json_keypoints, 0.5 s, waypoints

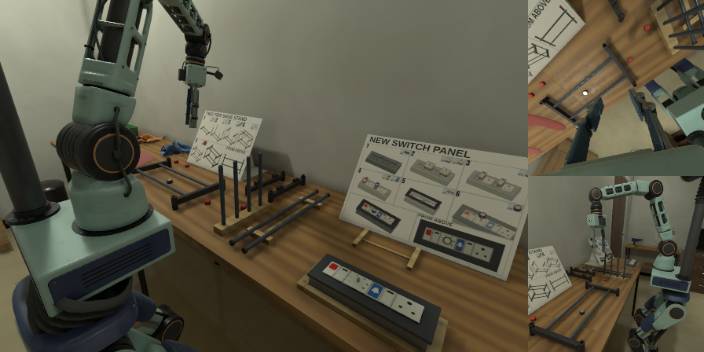R 406 256 295, -16 6 -99, -40 -92 1, 59. Base. Camera -124 -544 445, 71 61 -36, 65 -76 1
{"arm": {"points": [424.7, 248.8, 413.2, 421.7, 291.7, 294.5, 390.1, 219.5, 295.3]}, "base": [0.0, 0.0, 0.000]}

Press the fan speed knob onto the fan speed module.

{"arm": {"points": [426.7, 392.3, 389.4, 410.4, 433.6, 271.8, 396.3, 360.3, 271.7]}, "base": [0.0, -0.1, 0.000]}
